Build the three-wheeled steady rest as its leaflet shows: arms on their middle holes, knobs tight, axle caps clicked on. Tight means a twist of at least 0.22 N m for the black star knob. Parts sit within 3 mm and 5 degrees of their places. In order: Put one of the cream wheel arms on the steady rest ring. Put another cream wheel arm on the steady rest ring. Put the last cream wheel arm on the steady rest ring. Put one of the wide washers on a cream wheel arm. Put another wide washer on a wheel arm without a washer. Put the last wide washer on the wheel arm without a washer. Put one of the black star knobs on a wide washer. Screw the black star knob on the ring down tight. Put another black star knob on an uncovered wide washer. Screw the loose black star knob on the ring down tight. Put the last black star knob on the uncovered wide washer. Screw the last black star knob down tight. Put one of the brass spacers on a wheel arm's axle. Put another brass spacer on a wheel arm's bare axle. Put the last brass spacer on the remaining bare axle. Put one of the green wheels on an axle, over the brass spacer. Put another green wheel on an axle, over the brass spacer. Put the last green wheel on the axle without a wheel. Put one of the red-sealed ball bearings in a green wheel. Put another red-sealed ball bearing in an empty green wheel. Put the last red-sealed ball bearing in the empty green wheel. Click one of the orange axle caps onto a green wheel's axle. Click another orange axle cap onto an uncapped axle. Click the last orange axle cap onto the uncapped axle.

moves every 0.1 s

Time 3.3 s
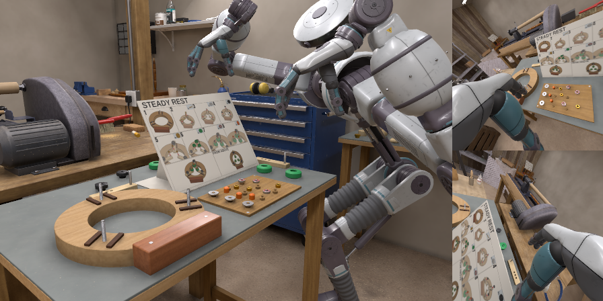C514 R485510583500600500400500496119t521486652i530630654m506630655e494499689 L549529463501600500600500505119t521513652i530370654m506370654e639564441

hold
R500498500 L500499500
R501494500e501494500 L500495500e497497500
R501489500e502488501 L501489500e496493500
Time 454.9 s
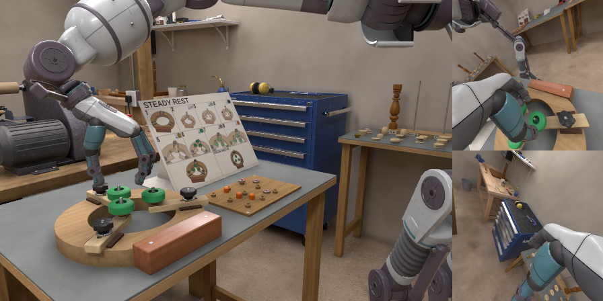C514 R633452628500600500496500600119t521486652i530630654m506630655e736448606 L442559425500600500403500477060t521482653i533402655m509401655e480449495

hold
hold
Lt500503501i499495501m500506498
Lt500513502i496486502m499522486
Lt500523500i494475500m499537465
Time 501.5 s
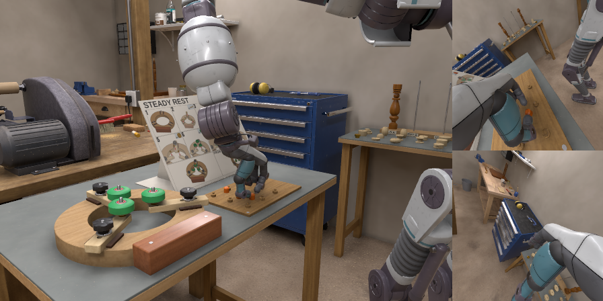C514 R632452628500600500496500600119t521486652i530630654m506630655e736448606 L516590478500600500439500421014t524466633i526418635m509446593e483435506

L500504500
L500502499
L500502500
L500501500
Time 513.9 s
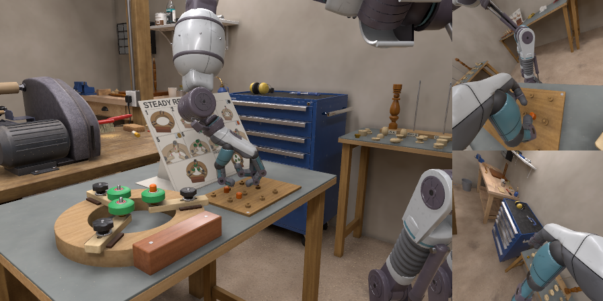C514 R633452628500600500496500600119t521486652i530630654m506630655e736448606 L508584479500600500400500495013t525466633i526418635m509446593e491427525

L500509501
L500512500
L500511500
L500511500e497509500
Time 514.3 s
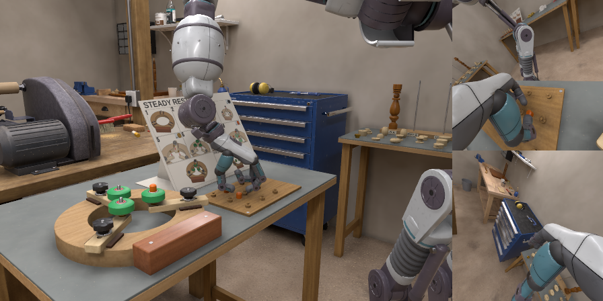C514 R632452628500600500496500600119t521486652i530630654m506630655e736448606 L508589480500600500400500495013t525466633i526418635m509446593e489430523

L500509500e498508501
L500507500e498505499
L500504500e498503497
L500502500e499500498
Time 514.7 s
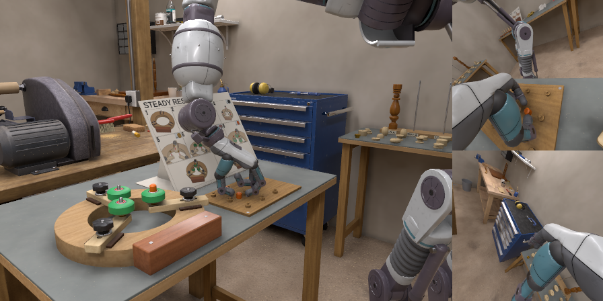C514 R633451628500600501496499600119t521486652i530630654m506630655e736448606 L508591480500600500400500495013t525466633i526418635m509446593e488433523

L500502499e499501498
hold
hold
Lt499499501i500502500
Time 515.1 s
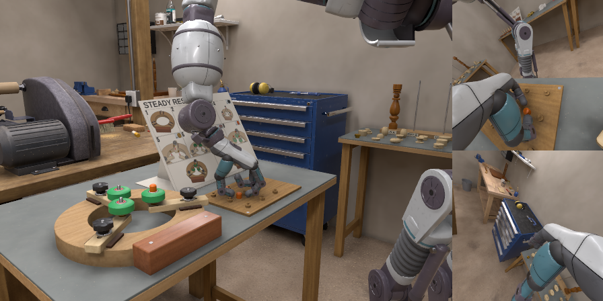C514 R633452628500600500496500600119t521486652i530630654m506630655e736448606 L508592480500600500400500495013t525466633i526418635m509446593e488433523

Lt499495500i500505500
hold
Li501505500
Li501505500
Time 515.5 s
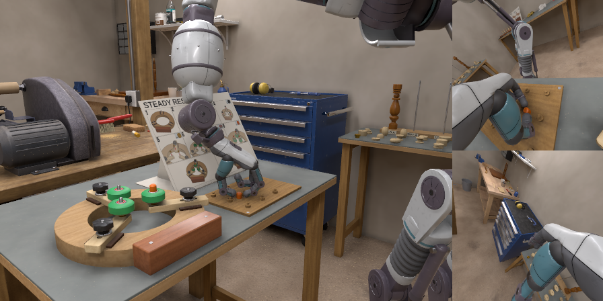C514 R633452628500600500496500600119t521486652i530630654m506630655e736448606 L508592480500600500400500495006t524461633i526423635m509446593e488433523

Li501505500
Lt500499500i500505500
Lt500497500i500505500
Lt501500500i500501499
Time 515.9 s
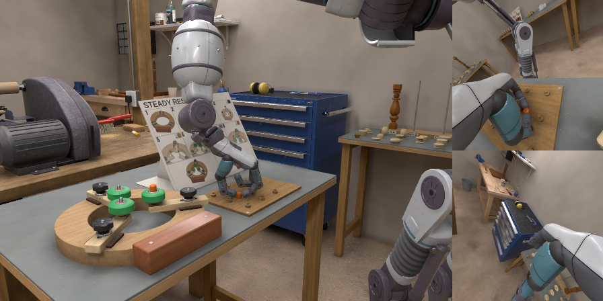C514 R633452628500600500496500600119t521486652i530630654m506630655e736448606 L508592480500600500400500495003t524461633i527428636m509446593e488433523

Lt501498499i501502498m500500497
Lm500501496
Lt500496499i500504499
Lm500500496
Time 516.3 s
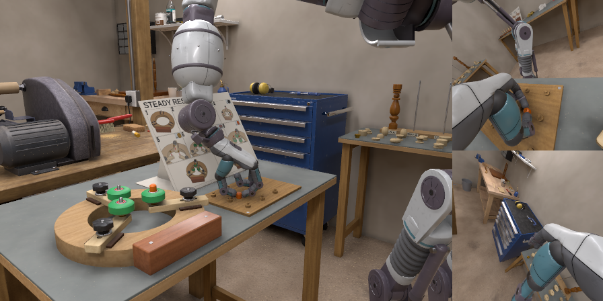C514 R633452628500600500496500600119t521486652i530630654m506630655e736448606 L508592480500600500400500495002t524460633i527428635m509447589e488433523

Lm500500496
Lm500500496
Lm500500496
L500499500
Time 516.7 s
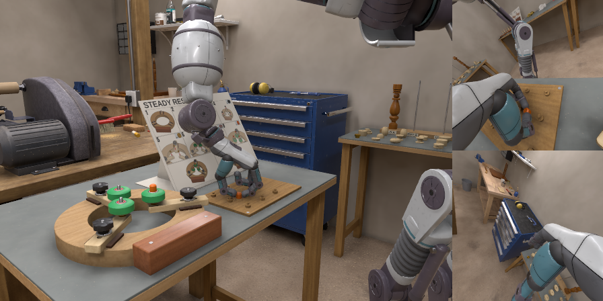C514 R633452628500600500496500600119t521486652i530630654m506630655e736448606 L508592480500600500400500495002t524460633i527428636m509446584e488433523

L500498500
L500495500i501503498m500499498
L500492500
L500489500
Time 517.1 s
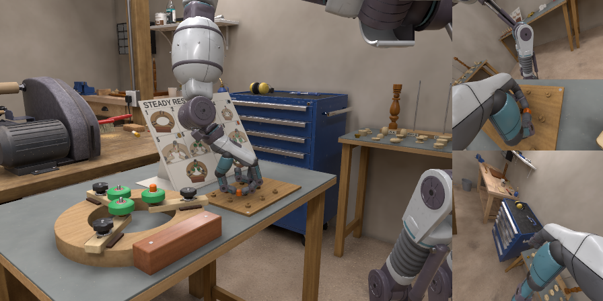C514 R633452628500600500496500600119t521486652i530630654m506630655e736448606 L508589480500600500400500495003t524460633i527428635m509445582e489431524

L499486499
L492485497
L483485495
L472487491500501500500
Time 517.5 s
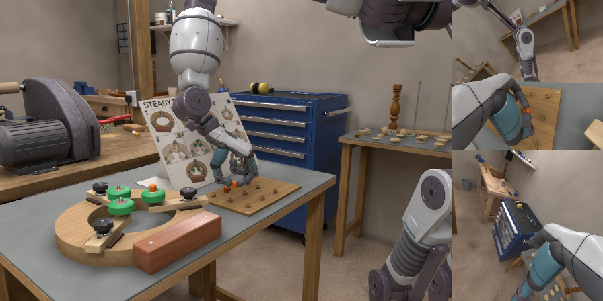C514 R633452628500600500496500600119t521486652i530630654m506630655e736448606 L504583478500600500400500495003t524460633i527428635m509445581e491427526

L464490488500502500500e500504503
L459491484500502499500e498507501
L455490482500503500500e496509496
L454489480500504500500e496507495
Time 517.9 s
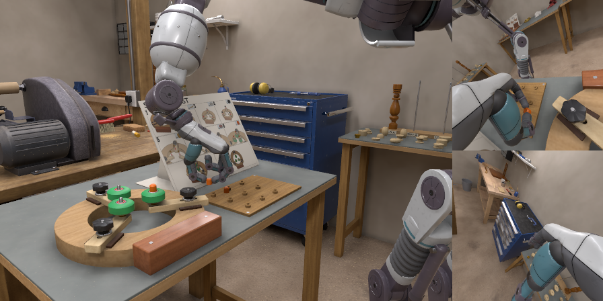C514 R632452628500600500496500600119t521486652i530630654m506630655e736448606 L485578472500600500400500499003t524460633i527428635m509445581e490429526

L455488479500504500500e495509493
L455487478500504501500
L456486478500504501500
L456485479500504501500
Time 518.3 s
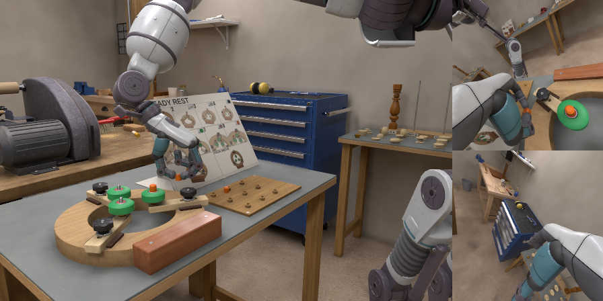C514 R633452628500600500496500600119t521486652i530630654m506630655e736448606 L466572463501600500400501504003t524460633i527428635m509445581e488432522

L457485478500504501500
L456485477500504501500e493513487
L457487477500503501500e492516484
L460489478500503501500e493514482
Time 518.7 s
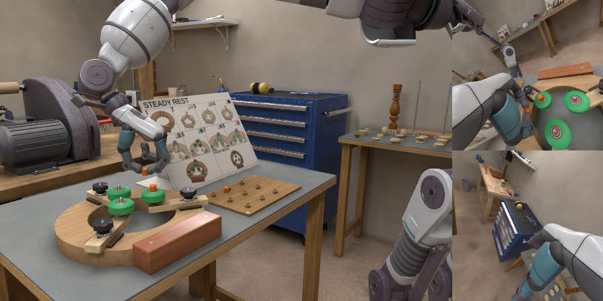C514 R633452628500600500496500600119t521486652i530630654m506630655e736448606 L448566453500600500400500509003t524460633i527428635m509445581e485437515

L465493480500503501500e493515482
L471497484e494515484
L478503488500501501500
L487508492
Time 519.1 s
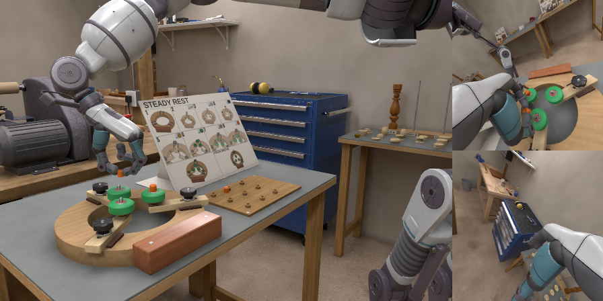C514 R633452628500600500496500600119t521486652i530630654m506630655e736448606 L437565448500600500401500512003t524460633i527428635m509445581e482444508

L493508497
L497506499
L499504500
L500502500
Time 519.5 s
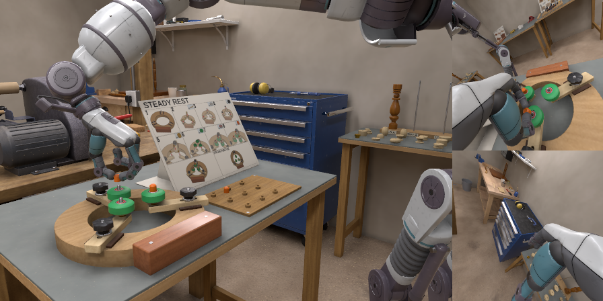C514 R633452628500600500496500600119t521486652i530630654m506630655e736448606 L435568447500600500401500512003t524460633i527428635m509445581e481447505

Lt501496498i500503499m500499499
hold
hold
hold
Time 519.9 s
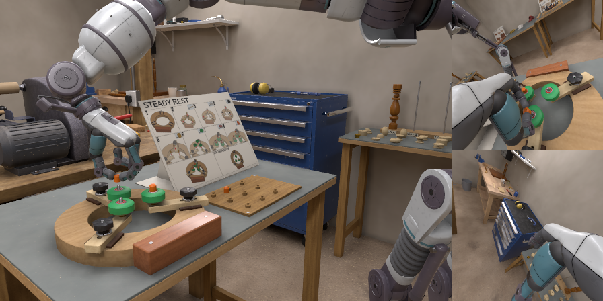C514 R633452628500600500496500600119t521486652i530630654m506630655e736448606 L435568446500600500401500512003t524460633i527428636m509444580e481447505

L500502500
L501504500
L501505500
L500504500
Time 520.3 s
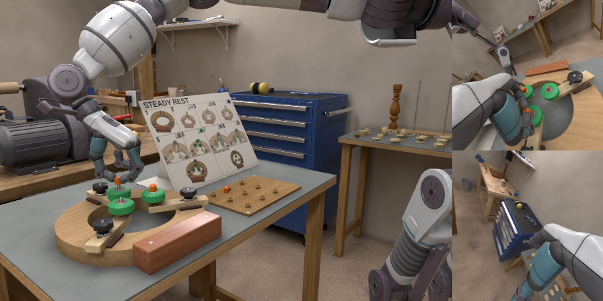C514 R633452628500600500496500600119t521486652i530630654m506630655e736448606 L435569447500600500401500512003t524460633i527428636m509444580e481447505

L500504500
L500504500
L500503500
L500502500
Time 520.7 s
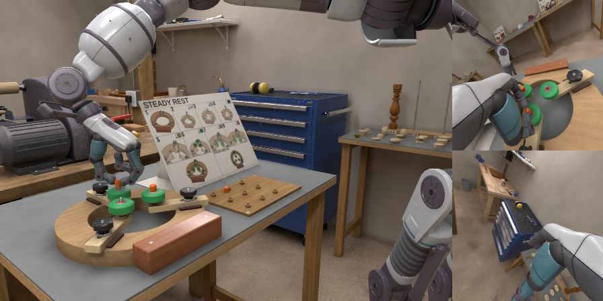C514 R633452628500600500496500600119t521486652i530630654m506630655e736448606 L435571447500600500401500512003t524460633i527428636m509444580e481448504

L500502500
hold
hold
hold
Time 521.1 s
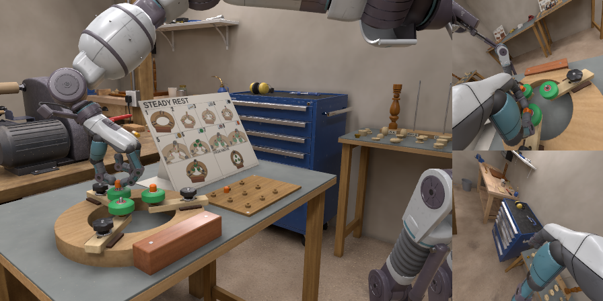C514 R633452628500600500496500600119t521486652i530630654m506630655e736448606 L435571446500600500401500512003t524460633i527428636m509444580e481448504

L500502500t500494498i501505498m500500501
L500504500t501492497i502508496m500501500
L500505500m500500499
L500505500t501491497i501509496
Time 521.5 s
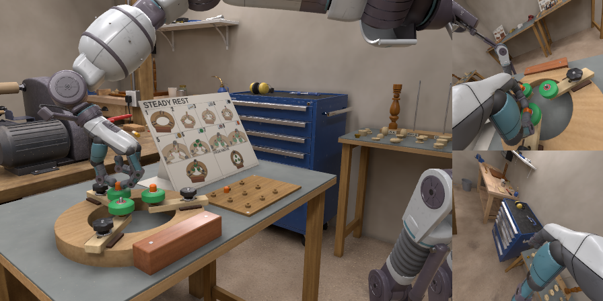C514 R633452628500600500496500600119t521486652i530630654m506630655e736448606 L435573447500600500401500512002t524459632i528428635m509445580e480449503

L500504500m500499498
L499504500
Lt501492497
hold
L499501500
